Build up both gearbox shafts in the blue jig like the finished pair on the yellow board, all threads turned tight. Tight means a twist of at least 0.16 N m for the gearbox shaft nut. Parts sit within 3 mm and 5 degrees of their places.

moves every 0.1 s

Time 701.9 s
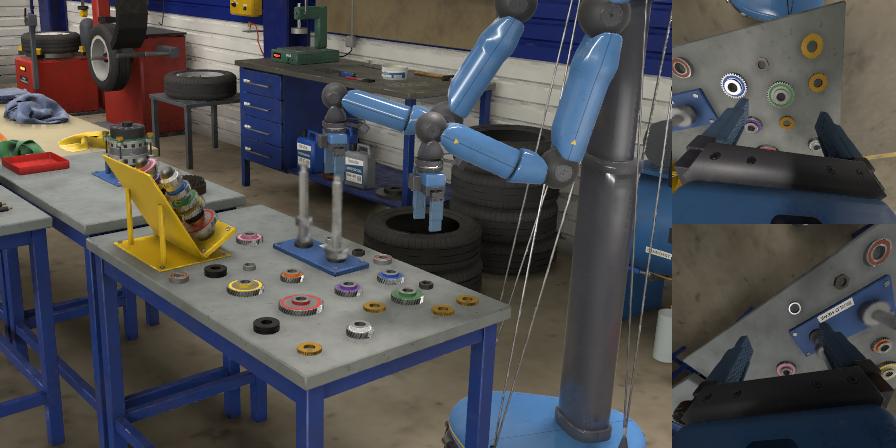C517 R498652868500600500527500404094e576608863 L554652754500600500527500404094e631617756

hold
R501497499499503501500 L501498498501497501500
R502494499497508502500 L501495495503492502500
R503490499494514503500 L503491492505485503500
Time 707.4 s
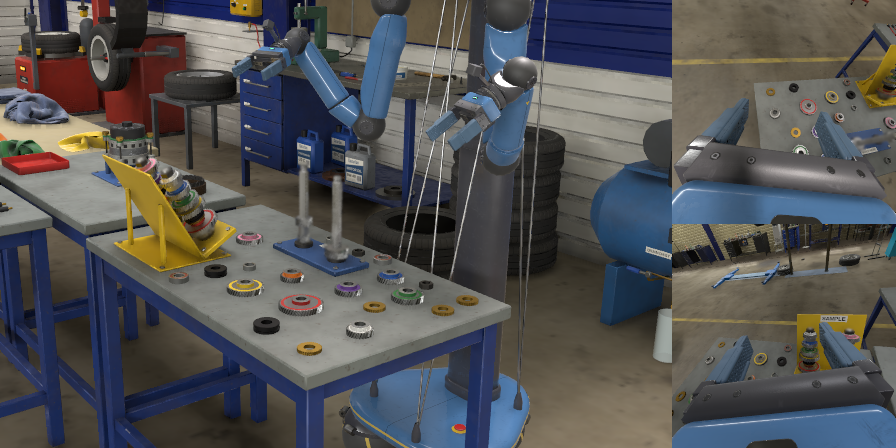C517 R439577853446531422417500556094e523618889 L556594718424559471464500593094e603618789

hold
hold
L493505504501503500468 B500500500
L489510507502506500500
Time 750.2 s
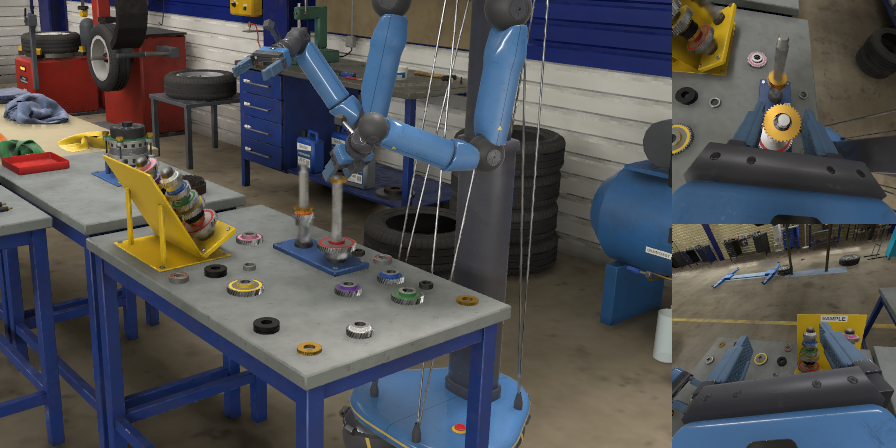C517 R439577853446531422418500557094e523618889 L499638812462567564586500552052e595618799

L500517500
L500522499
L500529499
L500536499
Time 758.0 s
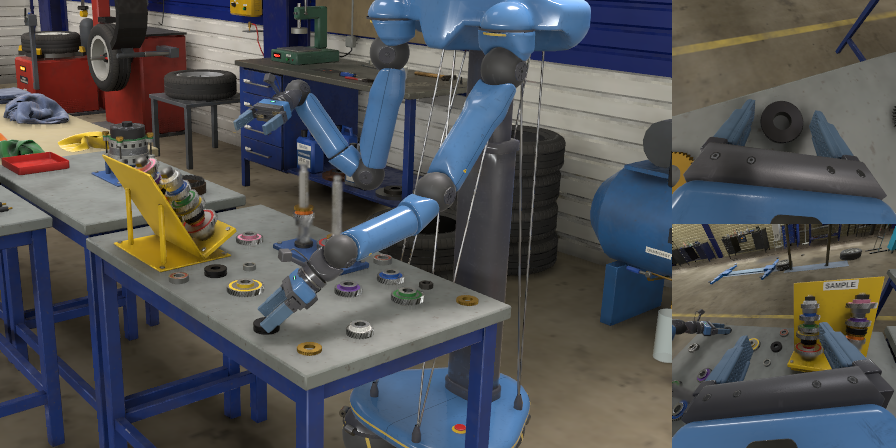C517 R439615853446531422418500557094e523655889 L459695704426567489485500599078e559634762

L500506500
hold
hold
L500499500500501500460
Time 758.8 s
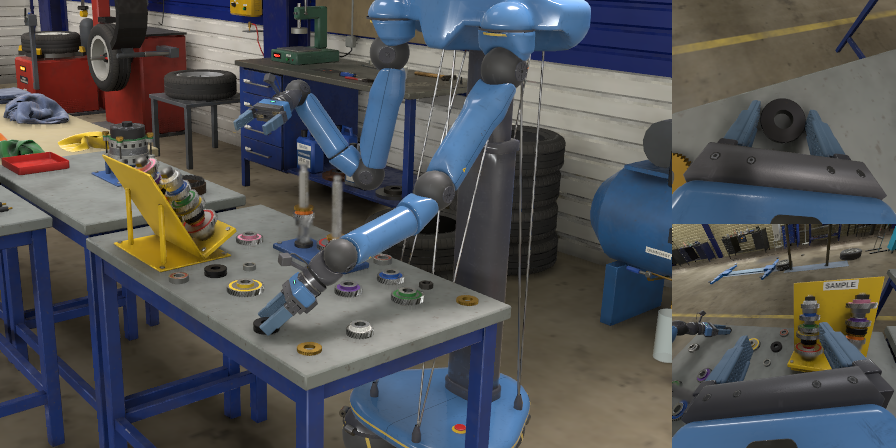C517 R439615853446531422418500557094e523655889 L459697704426567489486500599059e559633761

L500499500500500500460
L500499500500500500490
L500500500500500500490
L500500500500500500490
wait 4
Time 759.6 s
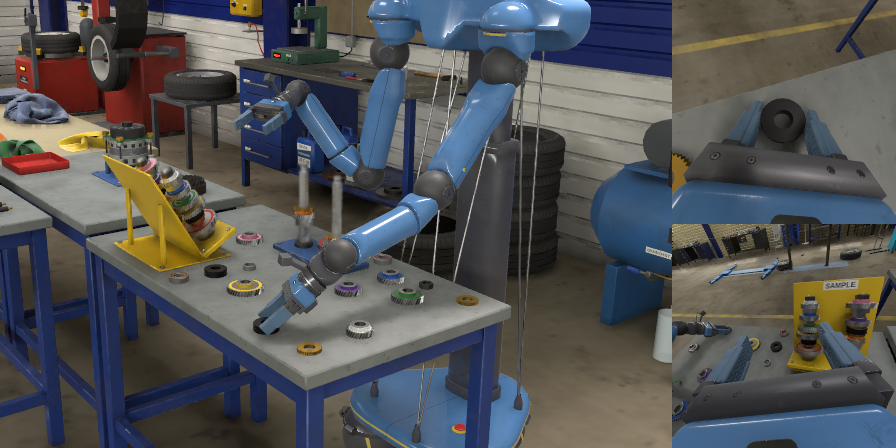C517 R439615853446531422418500557094e523655889 L459697704426567489486500599059e559633761

L501492500
L501484501
L501477506500502500500
L503474514500506501500
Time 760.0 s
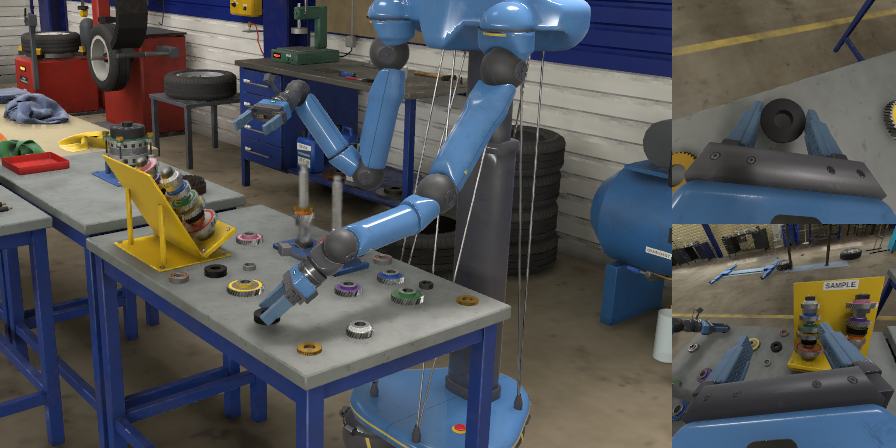C517 R439615853446531422418500557094e523655889 L460690706427567491488500599059e561635763

L506471523500509501500
L509468531500510500500
L511468537500511500500
L512469541500512501500
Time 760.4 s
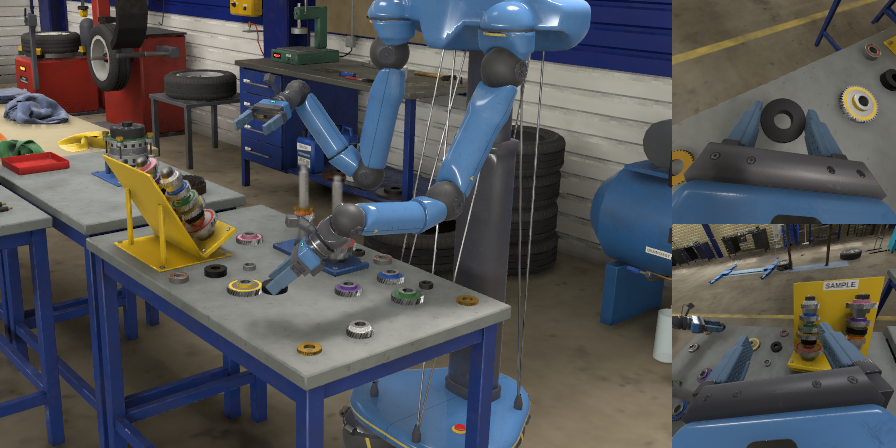C517 R439615853446531422418500557094e523655889 L463678717426567501501500600059e566642770

L513469542500511501500
L514470543500510500500
L514471543500510500500
L514472543501510500500
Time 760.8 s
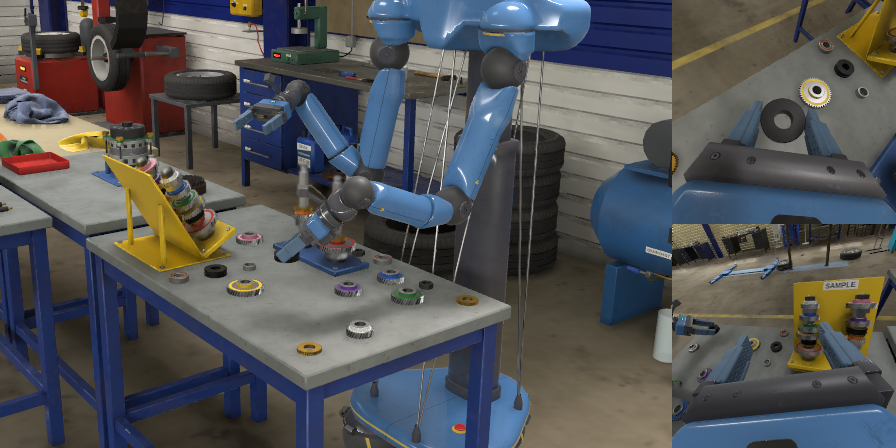C517 R439615853446531422418500557094e523655889 L470664738427567513518500598059e572647777

L515472543501509500500
L515472544500509501500
L515473544500508501500
L516473544501508500500
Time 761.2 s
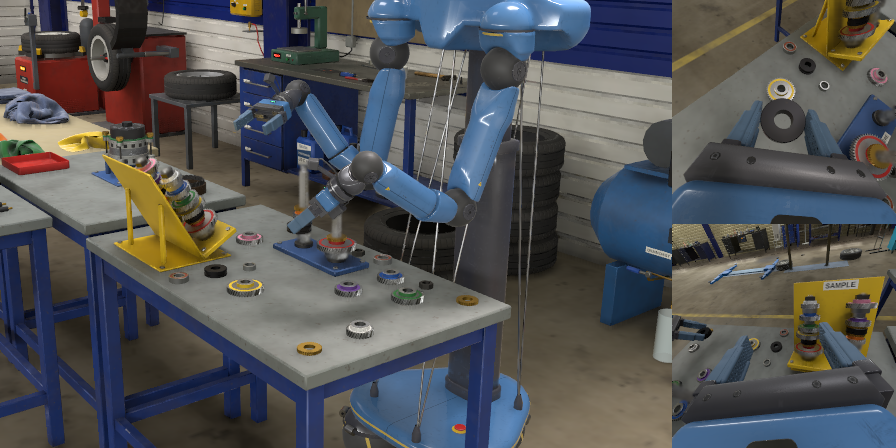C517 R439615853446531422418500557094e523655889 L475654754429567521528501596059e576650783

L516473544501508500500
L516473543500508500500
L517474543500508500500
L517474544501508500500
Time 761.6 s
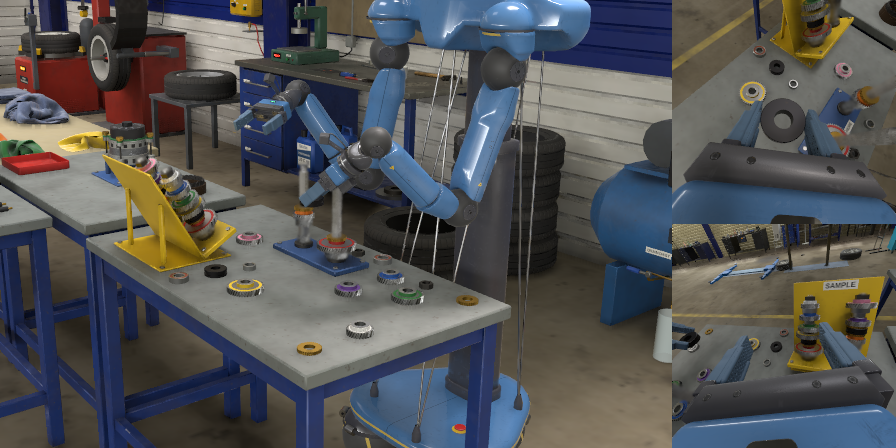C517 R439615853446531422418500557094e523655889 L484641775432567530540500592059e578651788

L518476545501508500500
L518477545500508501500
L519478545500508501500
L519480545501508500500
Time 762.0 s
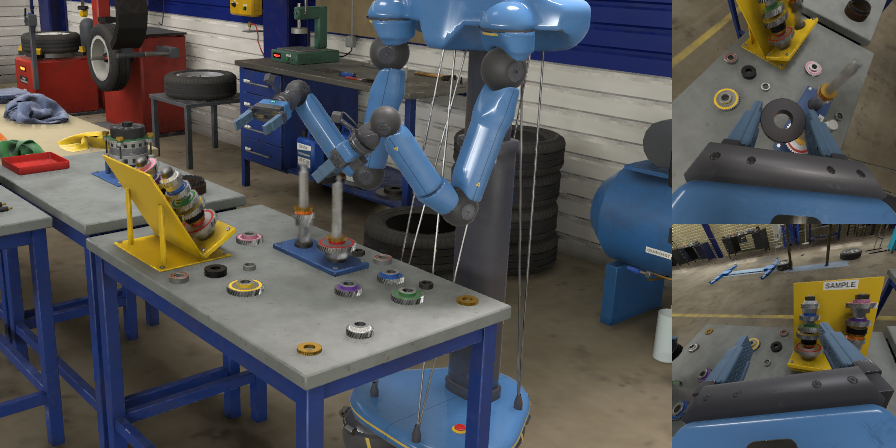C517 R439615853446531422418500557094e523655889 L492632795436567537550501586059e579652792

L518485542501508500500
L517491538501508500500
L514496530500506500500
L510500521500505500500
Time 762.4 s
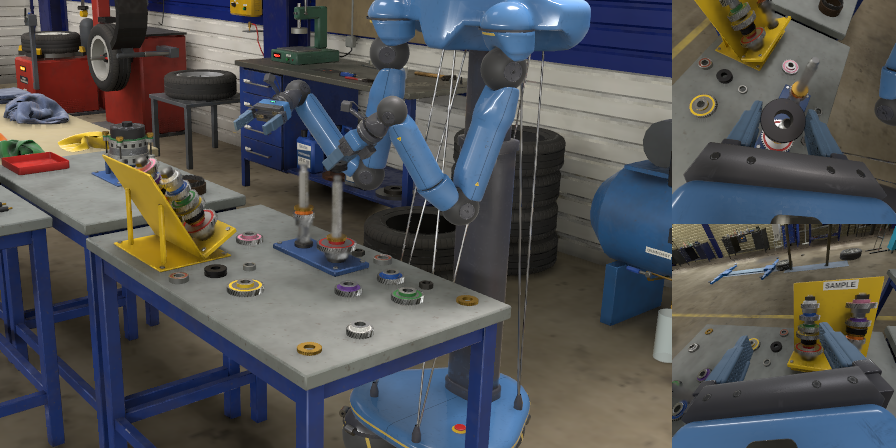C517 R439615854446531422418500557094e523655889 L498629810440567543558500581059e580653796

L505503511
L501505503
L500503500
hold
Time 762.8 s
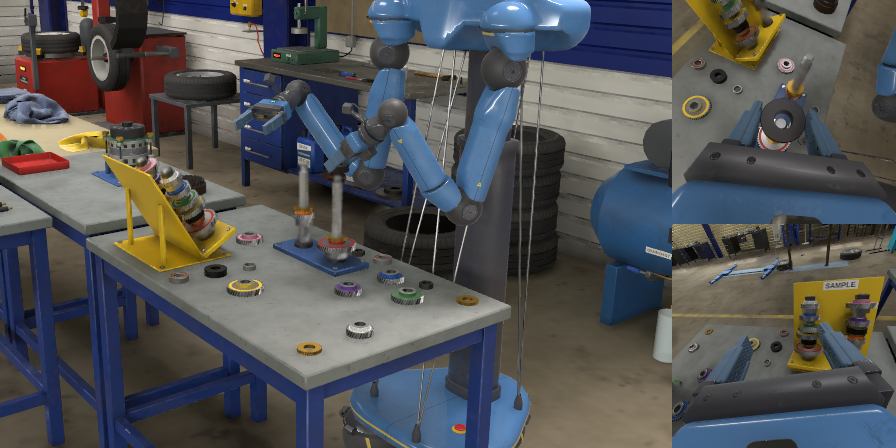C517 R439615853446531422418500557094e523655889 L499631811441567544560500580059e582654797

hold
L501505500
L501511499
L501513499
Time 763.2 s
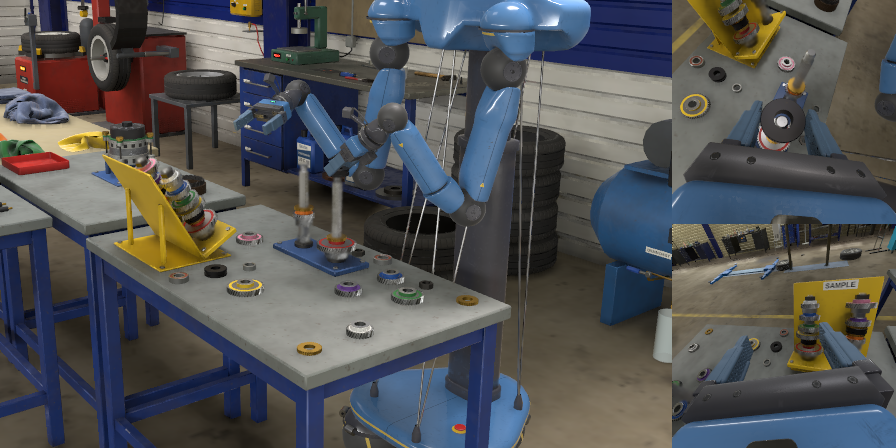C517 R439615854446531422418500557094e523655889 L499633811441567544560500580059e585654798

L501513500
L500513500
L500514500
L501516500
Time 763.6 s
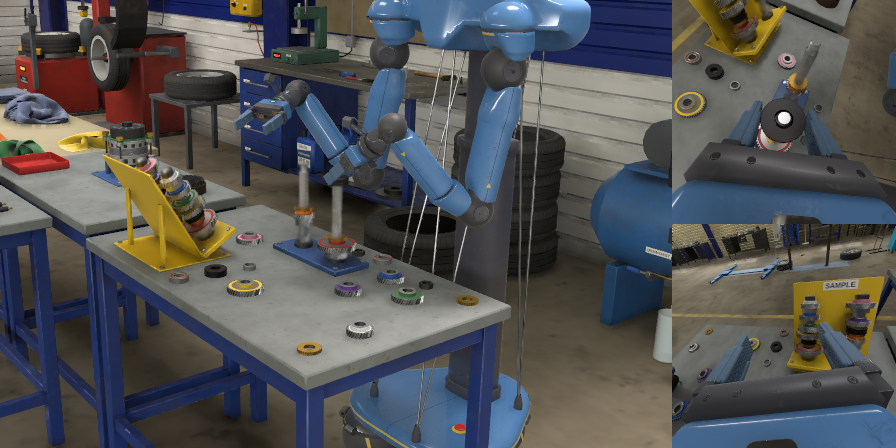C517 R439615854446531422418500557094e523655889 L499640812440566545560500580059e590655799

L501520499
L501526499
L501533499
L501538499
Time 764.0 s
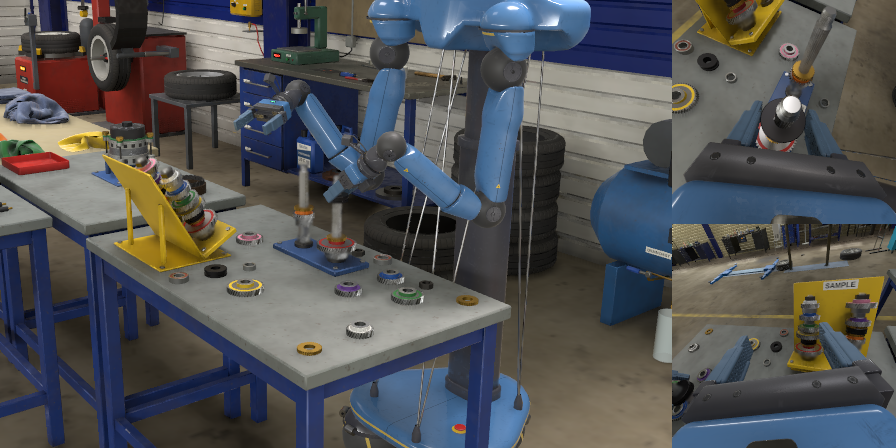C517 R439615854446531422418500557094e523655889 L498653812440567545560500580059e598656801

L501540500
L501539500
L501536500
L501530499
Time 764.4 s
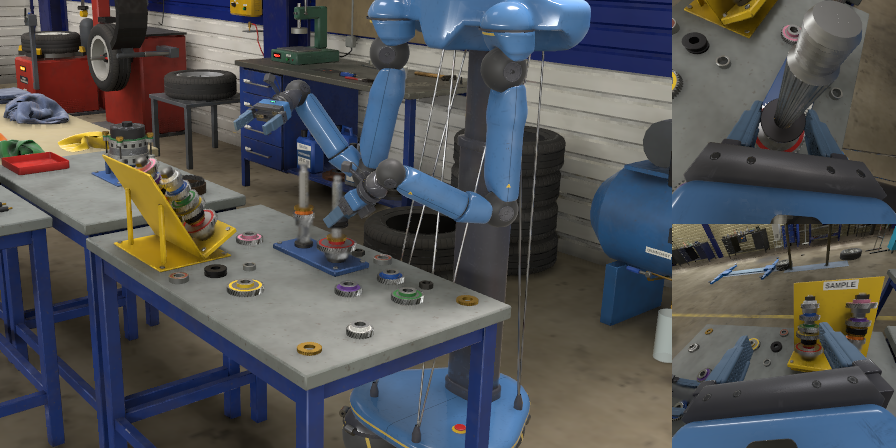C517 R439615853446531422418500557094e523655889 L499670812441567545560500580059e607656803

L501522500
L501514500
L501507500500500500512
L500502500
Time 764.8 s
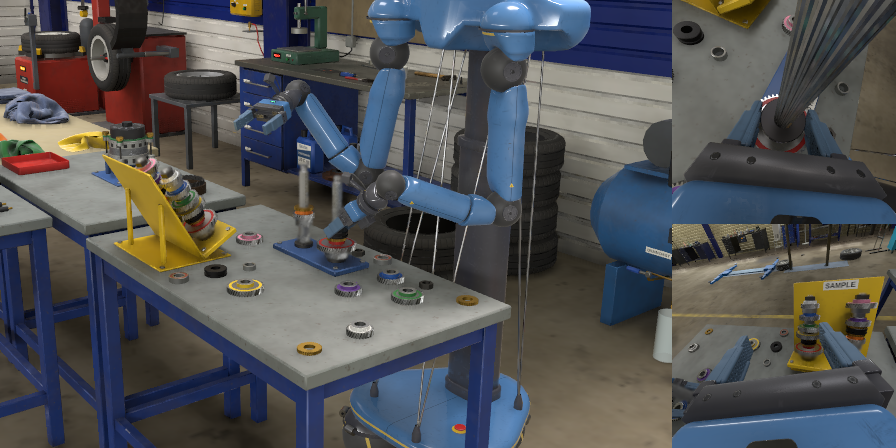C517 R439615853446531422418500557094e523655889 L499676812440567545560500580059e609656804

hold
hold
hold
hold
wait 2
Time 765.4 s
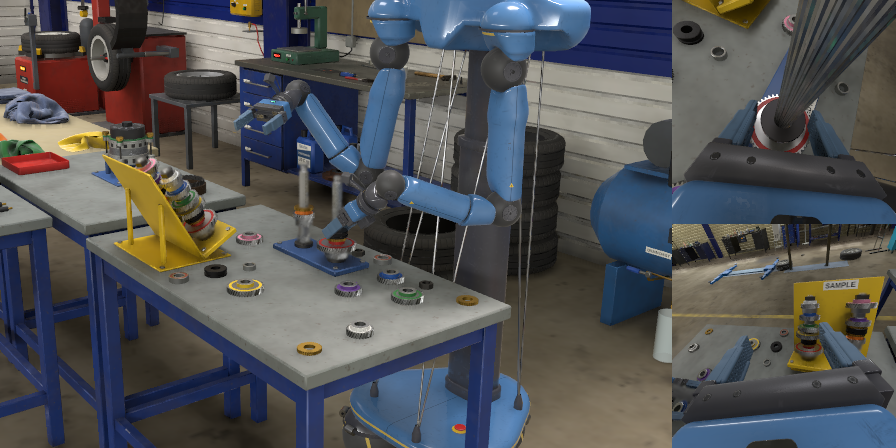C517 R439615853446531422418500557094e523655889 L499675812440567545560500580071e609656804

L505495496
L510489493
L514485490
L514484487500499500500
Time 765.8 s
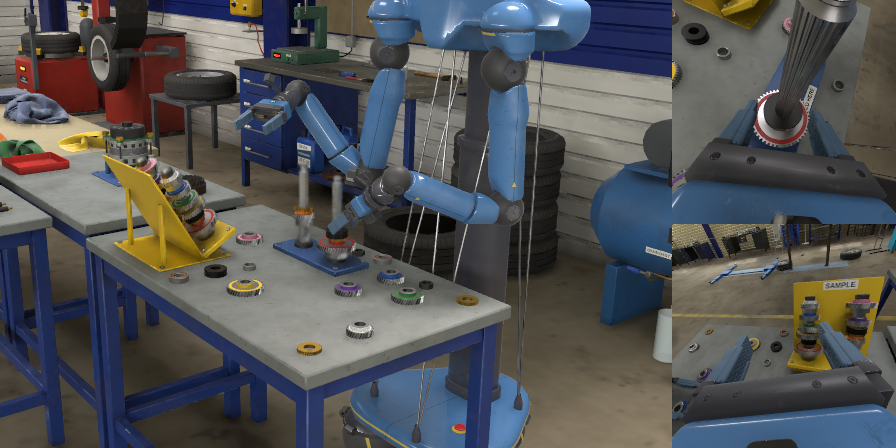C517 R439615853446531422418500557094e523655889 L503671808440567544560500580071e611656804

L509489481500497500500
L503494474500494500500
L497497463500491500500
L494499455500489500500
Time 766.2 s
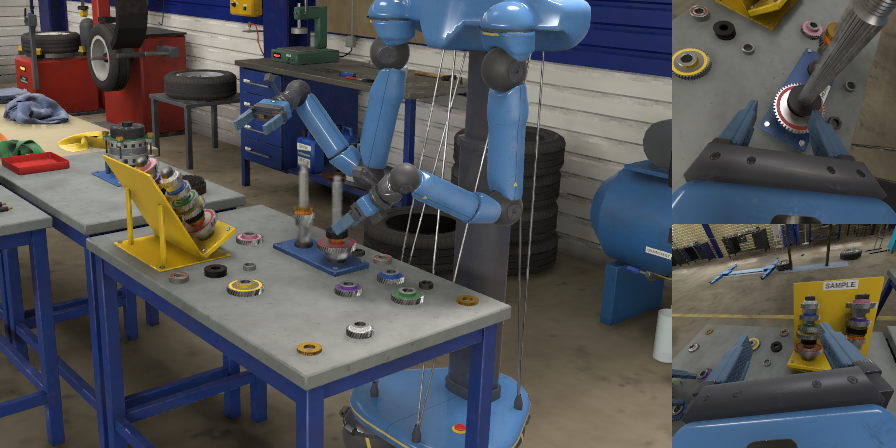C517 R439615854446531422418500557094e523655889 L504668795436567538551500586071e610656805

L493502450500488500500
L491503448500487500500
L490504448500487499500
L490505448499488499500
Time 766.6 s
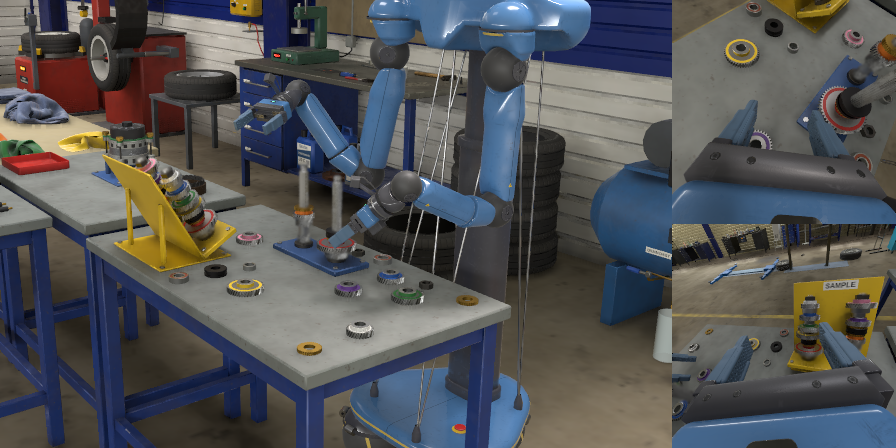C517 R439615853446531422418500557094e523655889 L501669775431567527536499593071e603656802

L490506448499489500500
L489506448499489500500
L489505448500489500500
L490505448500490500500
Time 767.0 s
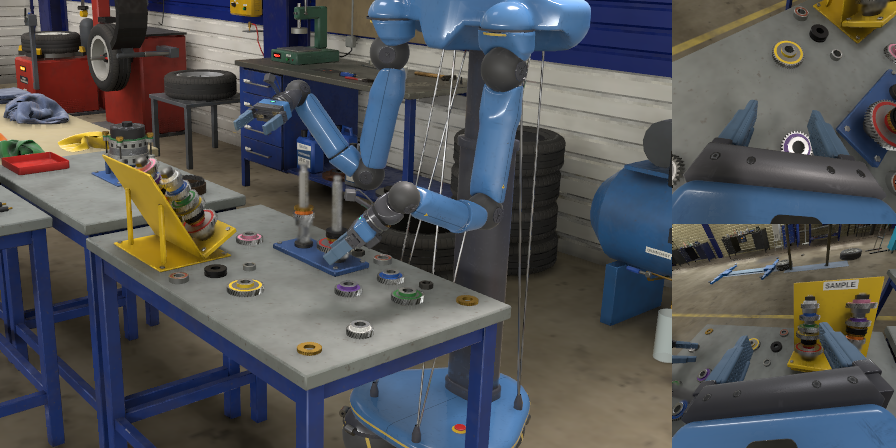C517 R439615853446531422418500557094e523655889 L496672749427567515519499598071e595656795

L490506448499490500500
L490506448499490501500
L490506449500491501500
L490506449500491500500
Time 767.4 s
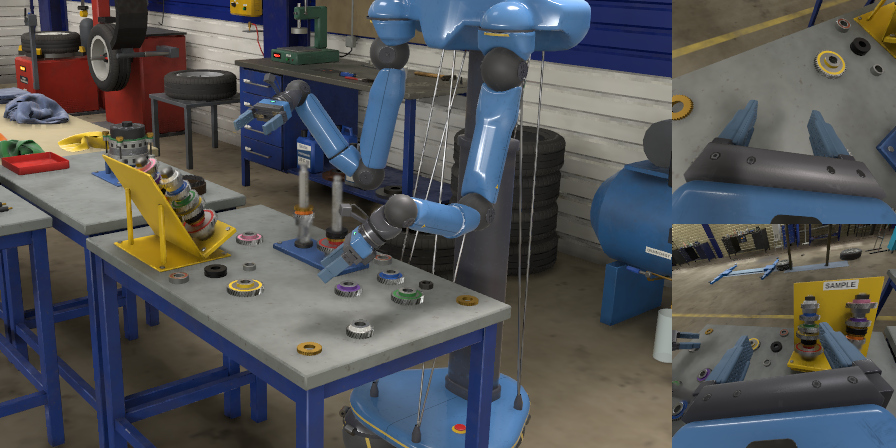C517 R439615854446531422418500557094e523655889 L492675726425566504505499600071e588653784

L490506448499491500500
L491506448499491500500
L491507449500491500500
L491508449500490500500
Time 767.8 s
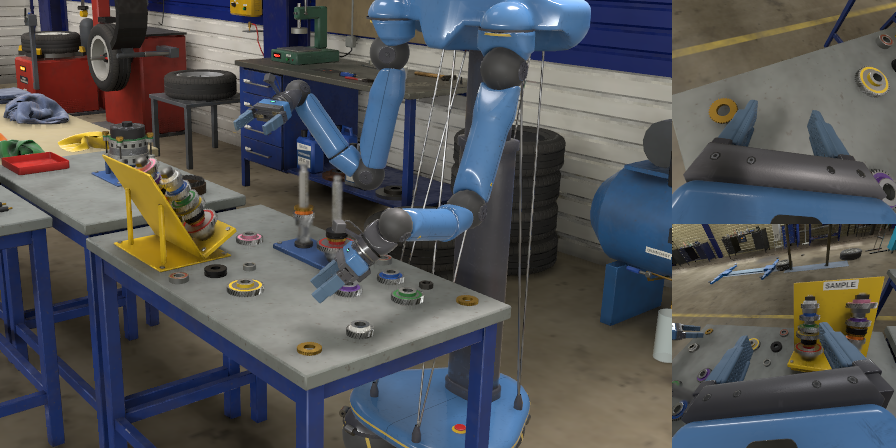C517 R439615853446531422418500557094e523655889 L488678703425566494492499600071e580648772

L492510449499490500500
L492511451499490500500
L493512456500491500500
L494514463500492499500
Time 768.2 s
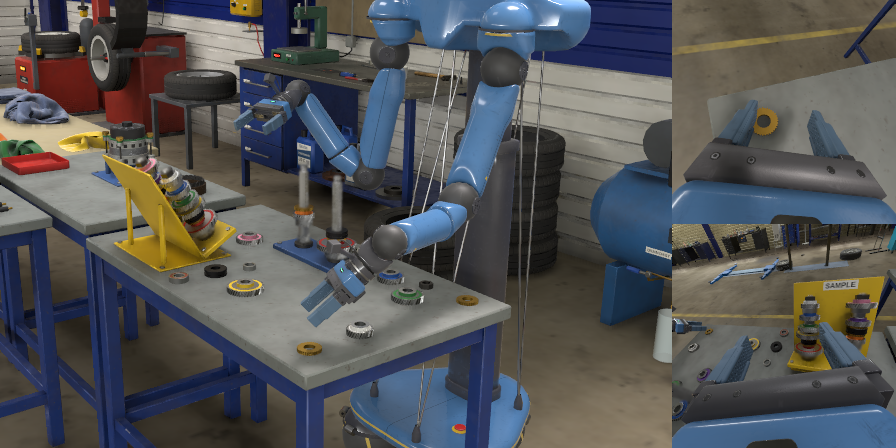C517 R439615853446531422418500557094e523655889 L485683683427566484478499598071e574640759

L497514474499493499500
L498514485499495499500
L499511494
L499506499
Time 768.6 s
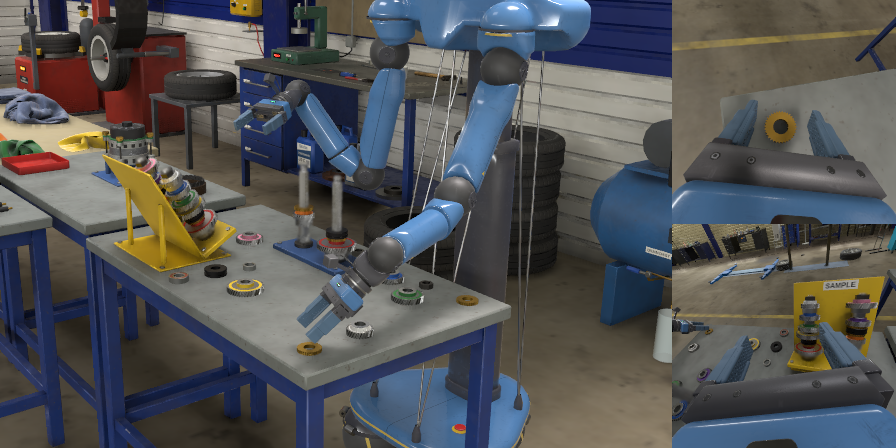C517 R439615853446531422418500557094e523655889 L484688676428567480473500596071e570635754

L500504501
hold
hold
hold
L500506501
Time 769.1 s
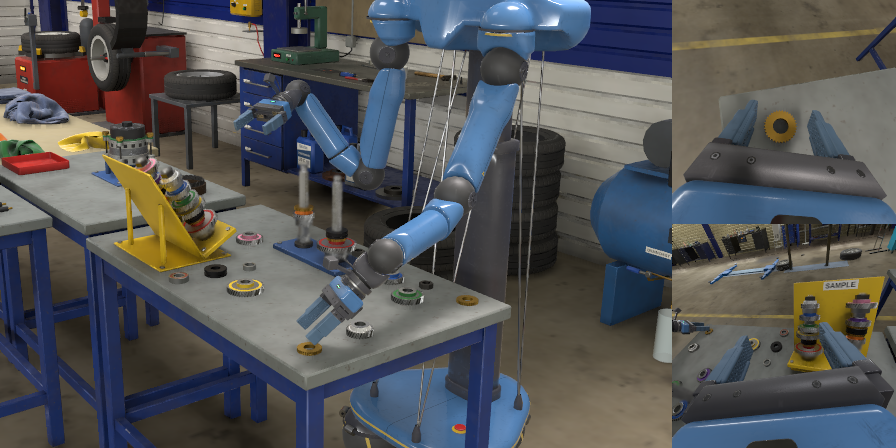C517 R439615853446531422418500557094e523655889 L484689677428567479472500596071e570635754

L500512501
L500515500
L501514500
L501509500
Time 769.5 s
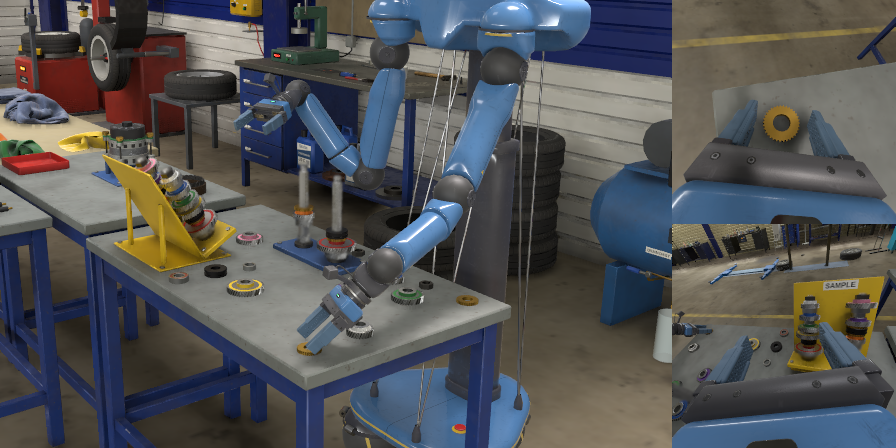C517 R439615853446531422418500557094e523655889 L484695677428567480473500596071e569633752

L500505500
hold
hold
hold
L500500500501500500460
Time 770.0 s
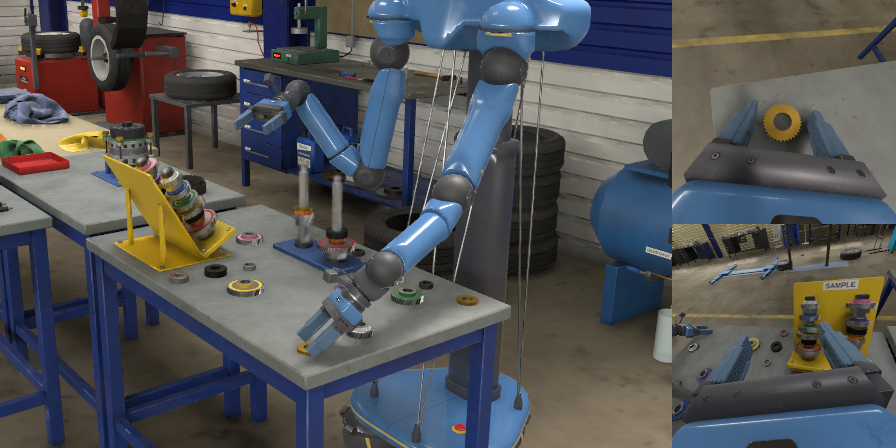C517 R439615853446531422418500557094e523655889 L484697677428567479472500596071e569633752

L500500500501500500460
L500500500500500500460
hold
L500499500500500500460
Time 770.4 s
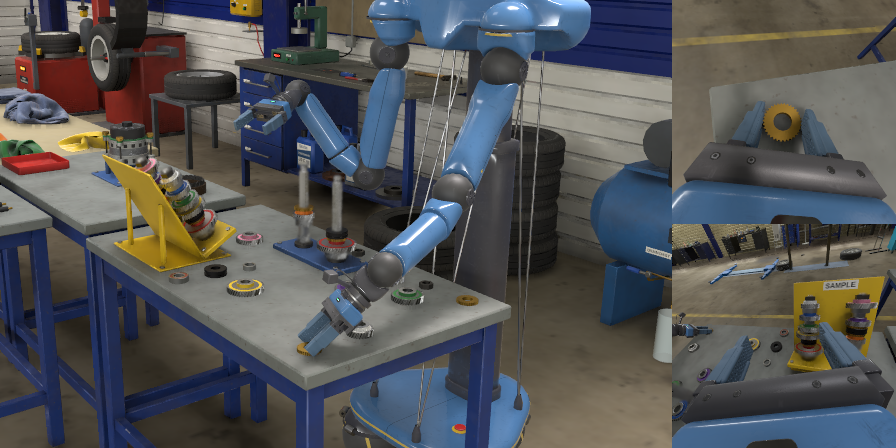C517 R439615853446531422418500557094e523655889 L484697677428567480472500596052e569632752

L500499500500500500490
L500499500500500500490
L501499500500500500490
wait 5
R500498500 L500497500
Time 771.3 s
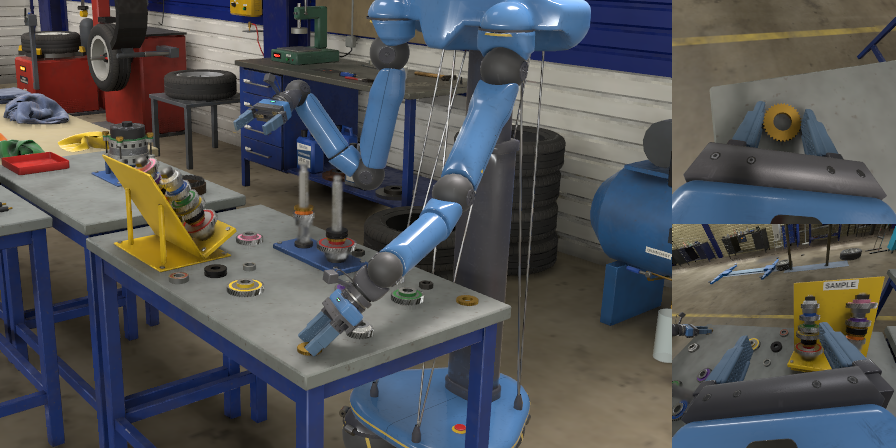C517 R439615853446531422418500557094e523655889 L484697677429567480472499596052e569633752

R500491500e500491500 L500490500e500491500
R500482501e500482500 L500482500e500482500
R501477501e500478500 L500477500e500478500
R501477501e499479500 L501477501e501480501
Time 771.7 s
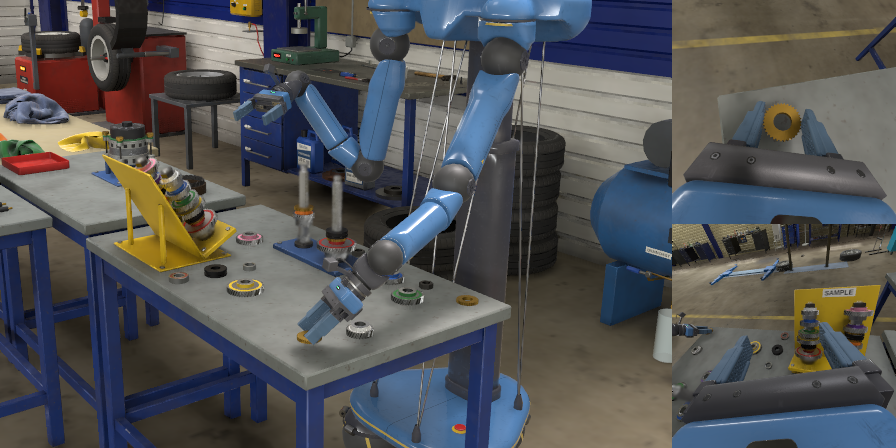C517 R439607854446531422418500557094e523649890 L484689677429567480472499596052e569627752

R501480500e501480500 L501480501e500480500
R500488500e503485499 L500487500e499484499
hold
hold
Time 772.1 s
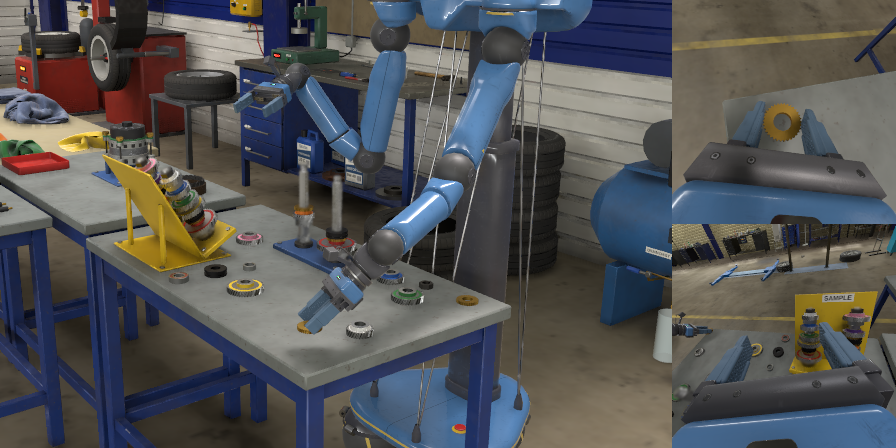C517 R439603854446531422418500557094e524643889 L484684677429567480472499596052e569620751

hold
hold
hold
L501496508500503500500
